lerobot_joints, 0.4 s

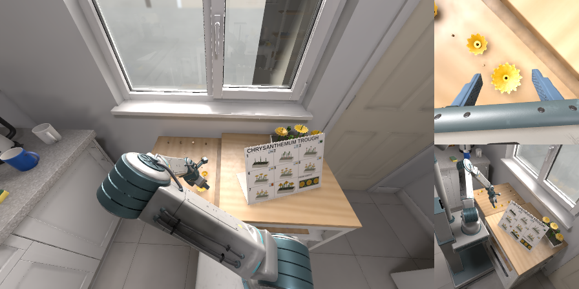R joints 101 -53 137 117 34 23 58, 433 258 34, 26 -24 -94, -65 -76 2, 79. Torso joints 535. Base. Head 3 46. Camera 4 155 768, 70 3 -72, 5 -100 0
{"j1.pos": 100.8, "j2.pos": -53.5, "j3.pos": 136.6, "j4.pos": 116.8, "j5.pos": 34.4, "j6.pos": 23.5, "j7.pos": 57.7, "grip.pos": 72, "t1.pos": 535.1, "forward.pos": 0.0, "left.pos": 0.0, "turn_left.pos": 0.0, "pan.pos": 2.8, "tilt.pos": 45.7}

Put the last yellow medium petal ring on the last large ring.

{"j1.pos": 101.7, "j2.pos": -54.2, "j3.pos": 137.9, "j4.pos": 116.6, "j5.pos": 35.3, "j6.pos": 22.1, "j7.pos": 57.0, "grip.pos": 72, "t1.pos": 535.1, "forward.pos": 0.0, "left.pos": 0.0, "turn_left.pos": 0.0, "pan.pos": 2.8, "tilt.pos": 45.7}
